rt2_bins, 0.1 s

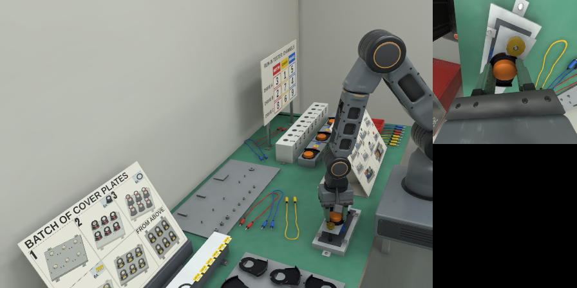R 306 131 94, 0 0 -100, 87 50 0, 40. Base. Camera 36 1154 878, 50 -75 -44, -85 -51 -11

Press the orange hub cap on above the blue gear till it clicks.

0 128 128 126 128 128 128 173 128 128 128
